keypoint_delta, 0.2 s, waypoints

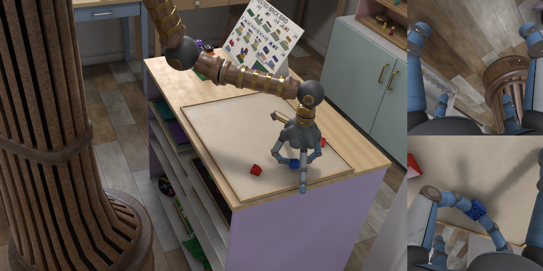R 357 980 1095, 0 100 0, 100 0 5, 25, tips 0 -22 162, 133 0 167, 0 23 161, -129 0 171. L -675 1146 1788, 0 100 0, 86 0 51, 195, tips 0 110 179, 110 0 179, 0 -110 179, -110 0 179. Base. Camera 1787, 3 62 78, 100 -5 0

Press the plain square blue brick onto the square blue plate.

R496485509515500501486500499t500514490i492500505m500479483r500500499 L500500500 B500500500
